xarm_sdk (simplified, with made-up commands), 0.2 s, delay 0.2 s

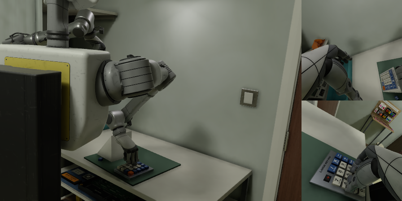R 500 -80 46, 8 -5 -100, -52 -85 0, 2, tips 17 37 122, 19 63 124, 7 47 80, -11 43 71. L 591 160 493, 0 0 -100, -100 0 0, 104, tips 9 10 133, 25 -112 135, 6 -113 135, -11 -113 131. Base. Camera -667 -537 621, 93 30 -20, 32 -94 7
right.set_servo_cartesian([499.6, -79.6, 46.1, 180.0, -5.3, -31.5])
right.set_gripper_position(17)
right.move_thumb(17.4, 36.8, 122.5)
right.move_index(18.6, 63.4, 124.0)
right.move_middle(7.1, 46.7, 79.5)
right.move_ring(-10.7, 43.2, 71.4)
left.set_servo_cartesian([590.7, 160.0, 493.0, 179.9, 0.0, -90.0])
left.set_gripper_position(850)
left.move_thumb(8.8, 9.9, 133.1)
left.move_index(24.9, -112.5, 134.8)
left.move_middle(6.5, -112.6, 135.3)
left.move_ring(-11.4, -113.3, 131.3)
base.move(0.0, 0.0, 0.0)

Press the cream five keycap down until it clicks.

right.set_servo_cartesian([500.3, -80.1, 38.9, 180.1, 0.1, -31.5])
right.set_gripper_position(0)
right.move_thumb(18.9, 45.1, 122.5)
right.move_index(19.4, 55.7, 124.1)
right.move_middle(7.1, 46.9, 79.9)
right.move_ring(-10.8, 43.7, 70.9)
left.set_servo_cartesian([590.6, 160.3, 493.0, 179.8, 0.0, -90.0])
